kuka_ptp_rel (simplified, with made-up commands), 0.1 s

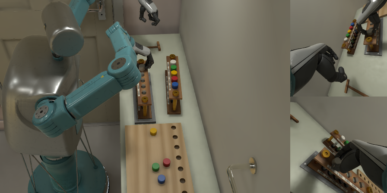R joints 128 -13 -93 90 78 -90 103, 447 145 127, 0 0 -100, 100 -1 0, 21, tips 15 29 124, 21 63 125, 5 65 125. L joints 142 75 -101 100 113 -77 -13, 499 355 211, 0 0 -100, -76 65 0, 19, tips 17 -23 106, 17 -71 107, 6 -43 75. Torso joints 191. Base. Camera 367 -965 1066, 6 70 -72, 100 -8 0

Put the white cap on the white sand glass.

R: GRIP(18.8)
R: SET_thumb({thumb_x -0.9, thumb_y -5.1, thumb_z 1.0})
R: SET_index({index_x -0.1, index_y 4.1, index_z 1.0})
R: SET_middle({middle_x 0.0, middle_y 2.0, middle_z 0.0})
L: GRIP(18.6)
